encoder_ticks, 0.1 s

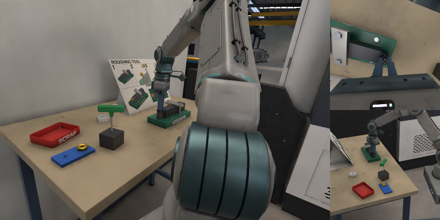R joints 52 41 33 86 -24 60 -50, 552 -294 87, 1 0 -100, -60 80 0, 12. Torso joints 519. Base. Camera -47 198 338, 71 -62 -32, -63 -77 8
2645,2515,2424,3028,1773,2728,1475,12,519,0,0,2048

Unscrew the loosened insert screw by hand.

2682,2532,2488,3031,1719,2737,1205,0,519,0,0,2048
